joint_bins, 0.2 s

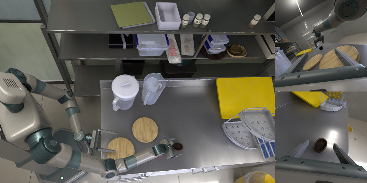R joints 32 30 1 66 -157 51 2, 815 -595 76, 74 -19 -65, -25 -97 0, 109. L joints 31 -1 -100 93 118 59 67, 428 -313 106, 74 -68 3, -60 -68 -42, 118. Torso joints 788. Camera 249 -605 1523, 35 34 -87, 82 -56 11

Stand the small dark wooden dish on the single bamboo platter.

134 124 125 108 125 112 124 218 128 128 128 128 128 128 128 236 128
